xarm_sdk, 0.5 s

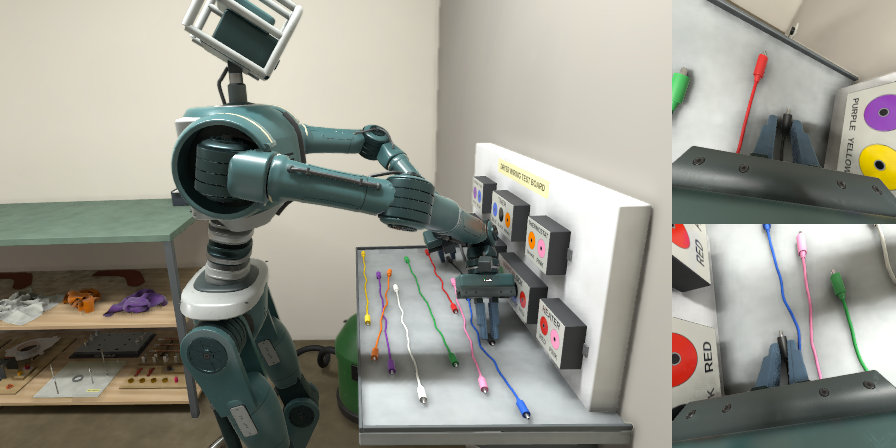R 535 -147 16, -1 -52 -86, -100 -1 1, 12. L 540 283 20, 22 53 -82, 96 3 28, 21. Base. Camera 263 -964 507, -4 96 -29, 100 3 -4
right.set_servo_cartesian([535.0, -147.0, 15.5, 179.2, -31.1, -89.1])
right.set_gripper_position(89)
left.set_servo_cartesian([540.0, 283.3, 20.1, 161.4, -30.4, 101.4])
left.set_gripper_position(162)
base.move(0.0, 0.0, 0.0)

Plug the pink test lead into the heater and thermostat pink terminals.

right.set_servo_cartesian([535.2, -145.9, 12.5, 179.2, -30.8, -89.0])
right.set_gripper_position(1)
left.set_servo_cartesian([534.6, 284.1, 13.0, 176.8, -32.0, 93.4])
